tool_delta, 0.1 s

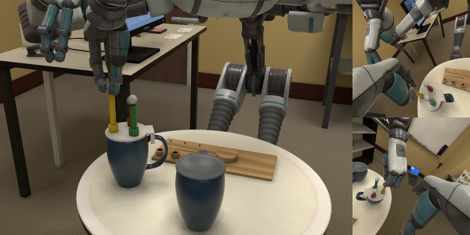R -218 194 846, 0 100 0, -38 0 -93, 119, tips 21 -13 152, 30 130 154, 6 130 155. L -129 241 731, 0 100 -1, 50 -1 -87, 8, tips 21 -42 152, 34 -71 155, 8 -69 154. Camera 474, 0 40 92, 100 -1 0

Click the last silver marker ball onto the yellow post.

R500500500 L500500496500500500492t501491497i499507498m500502499
